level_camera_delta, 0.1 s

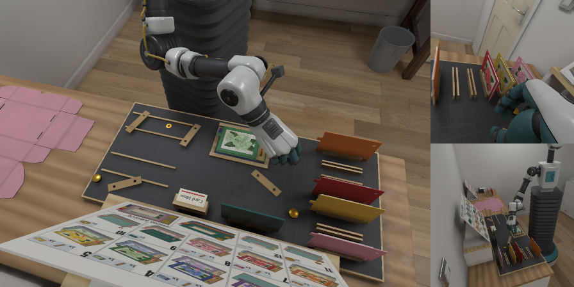R 164 603 349, 26 96 4, 61 -13 -78, 18, tips 15 30 125, 24 64 126, 6 64 126, -10 41 66, -22 39 60. Base. Camera 725, -2 85 53, 100 3 0

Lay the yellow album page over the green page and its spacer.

R511496482504518493501t500500500i500500500m500500500r500500500l500500500 B500500500
